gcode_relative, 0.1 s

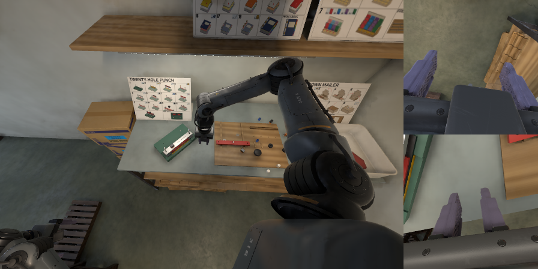R 407 -375 133, 1 1 -100, -88 -47 -1, 30. L 604 303 152, 0 0 -100, 58 -82 0, 94. Base. Camera 200 -57 813, 31 -44 -85, -82 -57 0

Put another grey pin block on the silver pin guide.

T1 G91 G1 X-22.7 Y-14.7 Z-3.0 A-0.3 B0.0 C5.2 S30.1
